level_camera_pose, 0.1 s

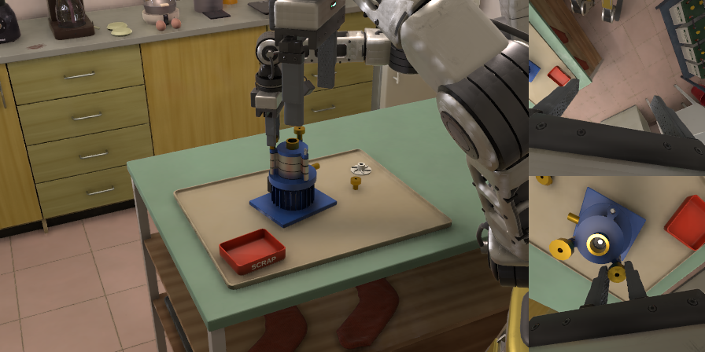R 2 613 1282, 0 100 0, -25 0 -97, 24. L 47 274 686, 0 100 0, -37 0 -93, 110. Base. Camera 804, -1 49 87, 100 3 0
R501653570500600500475500403024 L512569422500600500463500407110 B500500500

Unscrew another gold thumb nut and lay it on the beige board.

R500653571500600500455500411039
